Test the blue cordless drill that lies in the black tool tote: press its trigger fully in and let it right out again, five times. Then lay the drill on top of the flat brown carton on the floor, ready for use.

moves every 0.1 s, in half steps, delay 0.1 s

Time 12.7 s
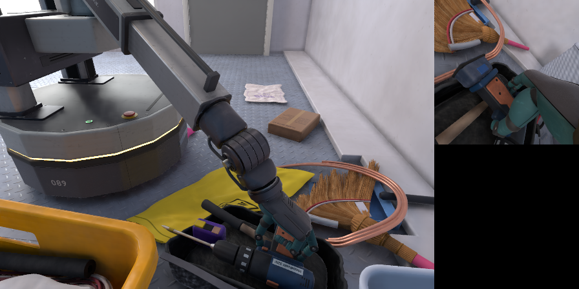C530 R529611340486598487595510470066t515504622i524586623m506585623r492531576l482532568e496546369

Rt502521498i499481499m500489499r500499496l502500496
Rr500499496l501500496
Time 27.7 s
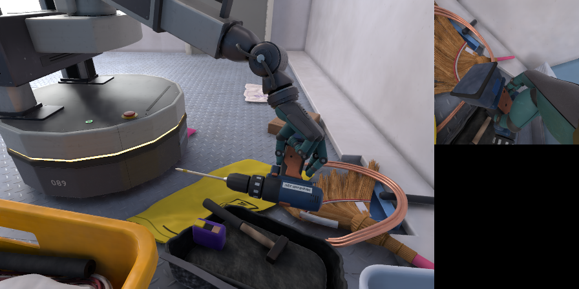C530 R540577371479596481586508450049t515515622i525577623m508581623r492528565l483531556e505517403

R534490609
R534492609500496500500
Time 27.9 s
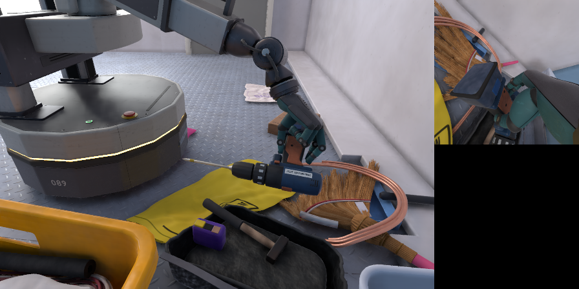C530 R543577382480596480587508451049t514515622i525577623m508581623r492528565l483531556e507517413

R533492608500494500500t503544481
R533492610500494500500
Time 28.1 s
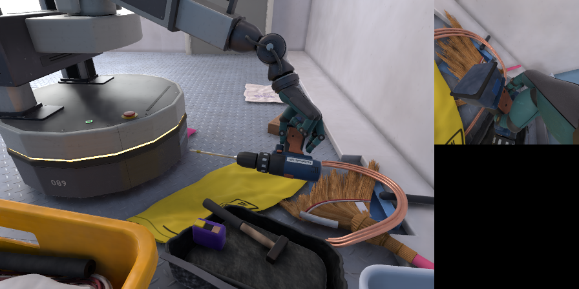C530 R547577394481596480588508453049t514515622i525577623m508581623r492528565l483531556e510517423

R534492609501494502500
R534494609501494502500
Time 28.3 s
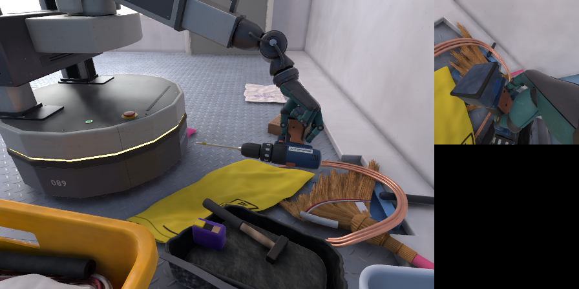C530 R551576405481596479589507454049t515515622i525577623m508581623r492528565l483531556e512517432

R534494609500494500500
R533494608500494500500
